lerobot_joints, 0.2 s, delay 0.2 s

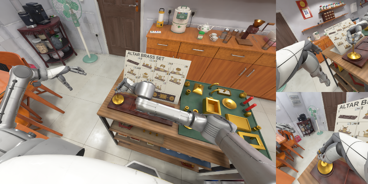R joints 49 11 -72 101 18 -47 99, 501 279 135, -25 70 -67, 94 34 0, 0, tips 17 41 134, 26 54 136, 7 57 134, -11 46 60. L joints -13 48 35 115 92 -69 -20, 466 524 177, 25 -38 -89, -88 30 -38, 104, tips 9 10 133, 25 -112 135, 6 -113 135, -11 -113 131. Torso joints 799. Base. Camera 126 27 652, 60 19 -78, 30 -95 0
{"right_j1.pos": 49.3, "right_j2.pos": 11.2, "right_j3.pos": -72.2, "right_j4.pos": 100.9, "right_j5.pos": 18.4, "right_j6.pos": -46.8, "right_j7.pos": 99.1, "right_grip.pos": 0, "right_thumb_x.pos": 17.0, "right_thumb_y.pos": 41.4, "right_thumb_z.pos": 134.4, "right_index_x.pos": 26.4, "right_index_y.pos": 54.5, "right_index_z.pos": 135.7, "right_middle_x.pos": 6.6, "right_middle_y.pos": 56.9, "right_middle_z.pos": 134.3, "right_ring_x.pos": -10.8, "right_ring_y.pos": 46.3, "right_ring_z.pos": 60.1, "left_j1.pos": -13.2, "left_j2.pos": 47.8, "left_j3.pos": 34.6, "left_j4.pos": 114.7, "left_j5.pos": 92.4, "left_j6.pos": -69.2, "left_j7.pos": -19.7, "left_grip.pos": 100, "left_thumb_x.pos": 8.8, "left_thumb_y.pos": 10.0, "left_thumb_z.pos": 133.1, "left_index_x.pos": 24.9, "left_index_y.pos": -112.4, "left_index_z.pos": 134.9, "left_middle_x.pos": 6.5, "left_middle_y.pos": -112.6, "left_middle_z.pos": 135.3, "left_ring_x.pos": -11.3, "left_ring_y.pos": -113.2, "left_ring_z.pos": 131.3, "t1.pos": 799.1, "forward.pos": 0.0, "left.pos": 0.0, "turn_left.pos": 0.0}

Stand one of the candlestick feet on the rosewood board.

{"right_j1.pos": 49.5, "right_j2.pos": 10.3, "right_j3.pos": -72.1, "right_j4.pos": 99.3, "right_j5.pos": 18.5, "right_j6.pos": -46.2, "right_j7.pos": 98.8, "right_grip.pos": 0, "right_thumb_x.pos": 14.9, "right_thumb_y.pos": 61.4, "right_thumb_z.pos": 126.5, "right_index_x.pos": 24.2, "right_index_y.pos": 49.2, "right_index_z.pos": 133.7, "right_middle_x.pos": 6.2, "right_middle_y.pos": 53.6, "right_middle_z.pos": 133.3, "right_ring_x.pos": -10.8, "right_ring_y.pos": 46.0, "right_ring_z.pos": 59.9, "left_j1.pos": -13.1, "left_j2.pos": 47.9, "left_j3.pos": 34.5, "left_j4.pos": 114.5, "left_j5.pos": 92.4, "left_j6.pos": -69.2, "left_j7.pos": -19.8, "left_grip.pos": 100, "left_thumb_x.pos": 8.8, "left_thumb_y.pos": 10.0, "left_thumb_z.pos": 133.1, "left_index_x.pos": 24.9, "left_index_y.pos": -112.4, "left_index_z.pos": 134.9, "left_middle_x.pos": 6.5, "left_middle_y.pos": -112.6, "left_middle_z.pos": 135.3, "left_ring_x.pos": -11.3, "left_ring_y.pos": -113.2, "left_ring_z.pos": 131.3, "t1.pos": 798.8, "forward.pos": 0.0, "left.pos": 0.0, "turn_left.pos": 0.0}
